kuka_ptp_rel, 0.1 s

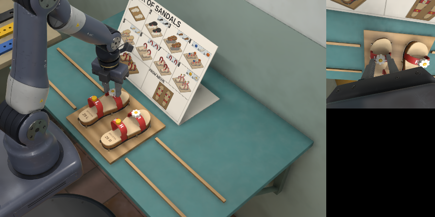R joints -10 26 112 0 42 -12, 389 56 82, 0 0 -100, 38 -92 0, 35. Torso joints 481. Base. Camera -179 -852 1176, 44 50 -75, 76 -66 0

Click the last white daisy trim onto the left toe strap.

PTP_REL {A1 -0.05, A2 -1.62, A3 -0.39, A4 0.01, A5 2.01, A6 0.04}
GRIP(41.7)
